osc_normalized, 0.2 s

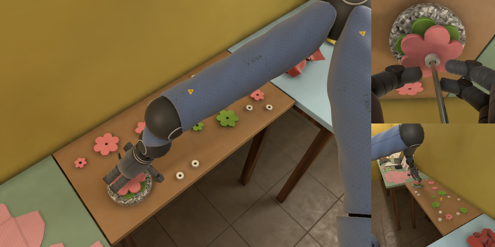R 613 -561 75, 44 -7 -89, 50 85 18, 28, tips 0 -27 159, 15 26 161, -15 20 159. Base. Camera 378 -192 893, 8 -57 -82, -99 -13 0

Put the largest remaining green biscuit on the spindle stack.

[0.000, 0.003, 0.227, 0.000, 0.000, 0.000, 0.69, 0.000, 0.011, 0.000, 0.000, -0.017, -0.002, 0.000, 0.004, 0.006, 0.000, 0.000, 0.000]
